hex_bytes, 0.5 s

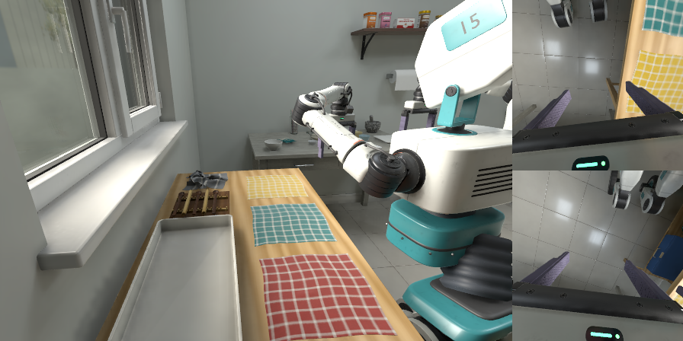R 680 292 1153, 0 100 0, -95 0 -31, 128. L 333 336 1120, 0 100 0, -95 0 -31, 128. Base. Camera 485, -1 34 94, 100 1 0

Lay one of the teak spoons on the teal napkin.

80080080080080080000080C809800800800800000BD3801806
